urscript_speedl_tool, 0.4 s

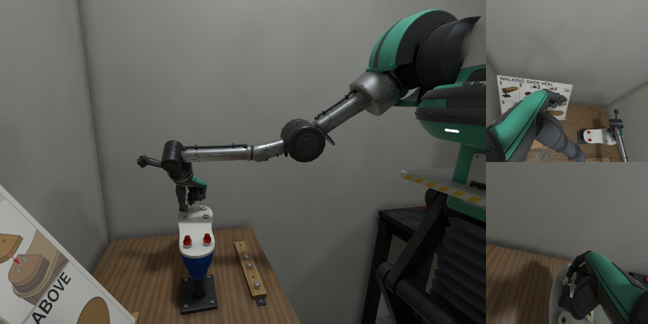R -164 326 681, 0 100 0, 23 0 97, 6, tips 17 32 106, 18 61 109, 7 44 66, -9 40 59, -21 40 53. L -37 -151 229, -13 68 72, 85 -29 43, 96, tips 15 12 123, 21 -106 124, 4 -106 125, -13 -107 122, -28 -104 102. Base. Camera 494, 1 24 97, 100 -2 0

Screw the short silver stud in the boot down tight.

speedl(in_tool([0.001, 0.005, 0.001, 0.00, -0.01, -1.83]), a=5) # right
rq_move(218) # right
set_thumb([-0.001, -0.011, 0.002]) # right
set_index([0.000, 0.012, 0.000]) # right
set_middle([0.000, 0.000, 0.004]) # right
set_ring([0.000, 0.000, 0.000]) # right
set_little([0.000, 0.000, 0.000]) # right
speedl(in_tool([0.000, 0.000, 0.000, 0.00, 0.00, 0.00]), a=5) # left
rq_move(0) # left
set_thumb([0.000, 0.000, 0.000]) # left
set_index([0.000, 0.000, 0.000]) # left
set_middle([0.000, 0.000, 0.000]) # left
set_ring([0.000, 0.000, 0.000]) # left
set_little([0.000, 0.000, 0.000]) # left
set_base([0.000, 0.000, 0.000])
